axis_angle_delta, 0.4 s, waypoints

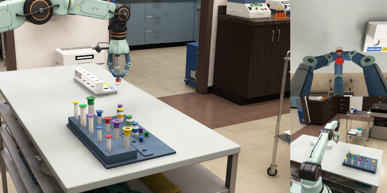R 688 117 114, 0 0 -100, 50 86 1, 12, tips 0 -12 146, 13 8 146, -13 7 146. Base. Camera 18 -1350 540, 45 84 -31, 88 -47 2

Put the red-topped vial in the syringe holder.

position: 0.0 0.1 0.0; gripper: 0.0; thumb: 0.0 1.1 -0.5; index: -1.7 -0.7 -0.9; middle: 1.7 -0.8 -1.0
base: 0.0 5.8 0.1
